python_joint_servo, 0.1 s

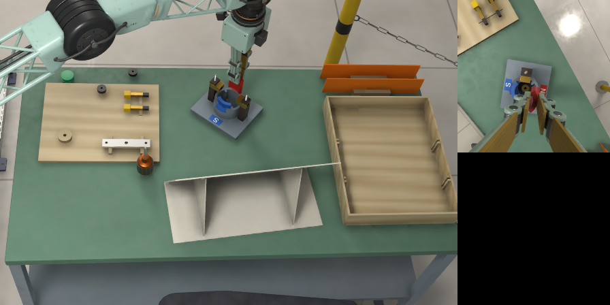R joints 0 68 38 0 74 66, 1113 8 153, 0 0 -100, 91 41 0, 15. Torso joints 155. Base. Camera 249 -1007 1740, 37 42 -83, 84 -53 10
arm.servo_j([-0.007, 1.190, 0.671, -0.001, 1.283, 1.159])
arm.gripper.move(0.015)
torso.move(0.155)
base.move(0.000, 0.000, 0.000)

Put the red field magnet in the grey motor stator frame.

arm.servo_j([-0.010, 1.198, 0.675, -0.010, 1.272, 1.164])
arm.gripper.move(0.007)
